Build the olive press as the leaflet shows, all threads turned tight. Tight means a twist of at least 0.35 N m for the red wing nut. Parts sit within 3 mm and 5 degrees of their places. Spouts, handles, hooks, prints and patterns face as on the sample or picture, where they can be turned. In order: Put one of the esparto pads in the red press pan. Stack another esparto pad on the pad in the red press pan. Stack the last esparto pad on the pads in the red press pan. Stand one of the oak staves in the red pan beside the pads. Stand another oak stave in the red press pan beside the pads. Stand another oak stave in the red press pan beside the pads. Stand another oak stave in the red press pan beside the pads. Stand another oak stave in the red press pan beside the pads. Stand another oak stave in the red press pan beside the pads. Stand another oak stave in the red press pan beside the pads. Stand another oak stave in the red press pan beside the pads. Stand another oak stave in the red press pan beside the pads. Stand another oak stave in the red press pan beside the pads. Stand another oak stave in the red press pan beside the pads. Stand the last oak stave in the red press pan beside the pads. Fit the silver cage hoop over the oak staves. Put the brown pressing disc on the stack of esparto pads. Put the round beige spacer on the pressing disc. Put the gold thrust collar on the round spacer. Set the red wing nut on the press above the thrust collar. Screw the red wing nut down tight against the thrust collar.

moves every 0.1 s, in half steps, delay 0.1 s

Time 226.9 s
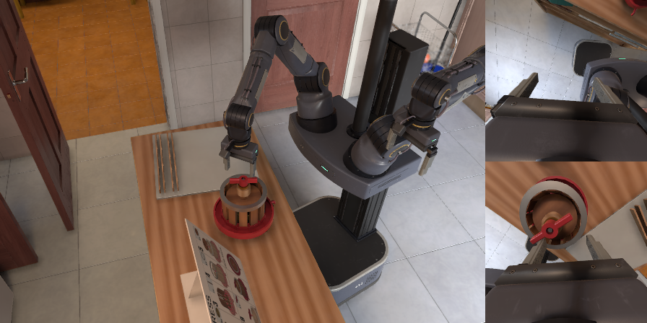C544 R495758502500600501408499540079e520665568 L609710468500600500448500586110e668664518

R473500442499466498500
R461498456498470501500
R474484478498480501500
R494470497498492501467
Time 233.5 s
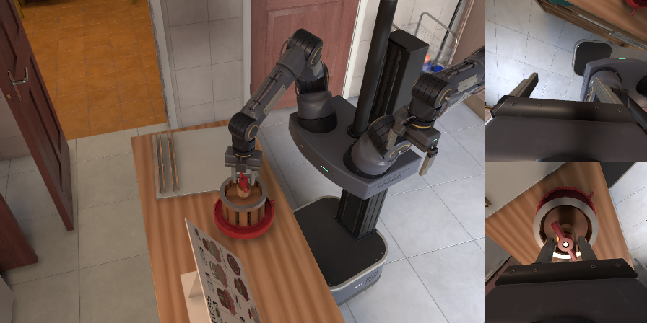C544 R498760495500600500598500480047e544668549 L610710468500600500448500586110e668664518

R500498504
R500476504
R501448506
R517440529
R535452561
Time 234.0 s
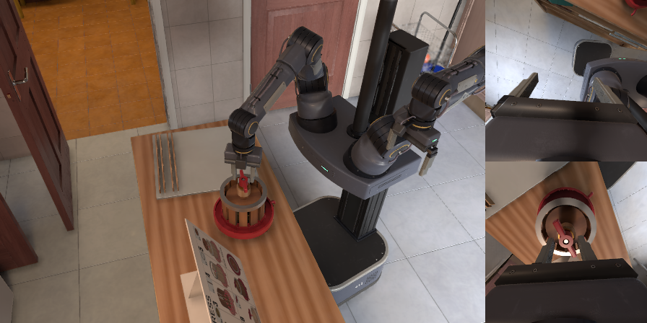C544 R498755495500600500598500480047e545666551 L609710467500600500448500586110e668664518

R548462583
R552470590
R546478580
R536484562
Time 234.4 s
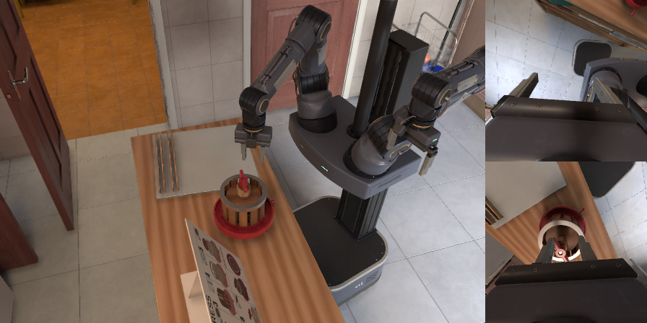C544 R507746510500600500598500480047e552655565 L610710468500600500448500586110e668664518

R521492536
hold
hold
hold
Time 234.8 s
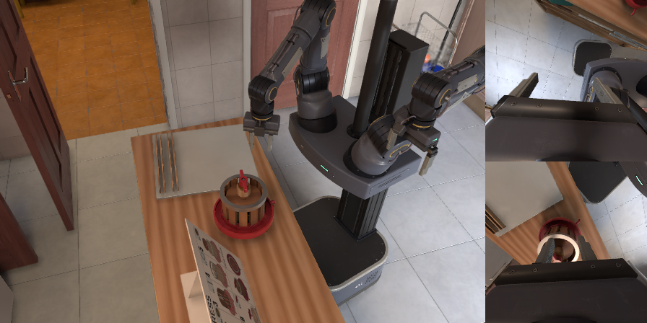C544 R512744519500600500598500480047e556651574 L610710468500600500448500586110e668664518

R499498503
hold
hold
hold
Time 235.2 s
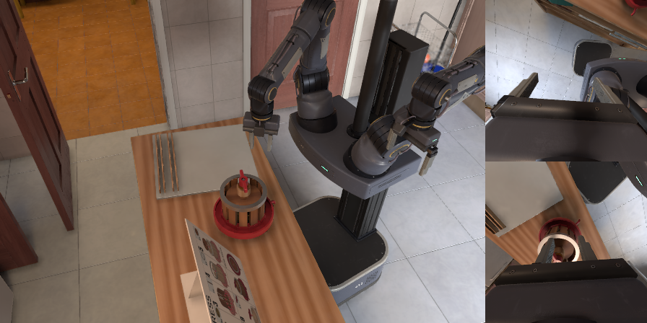C544 R512744519500600500598500480047e555651574 L610710468500600500448500586110e668664518

hold
hold
hold
hold
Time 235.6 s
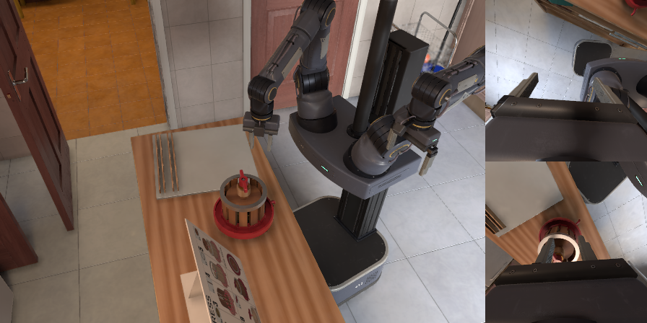C544 R512744519500600500598500480047e555651574 L610710468500600500448500586110e668664518

done
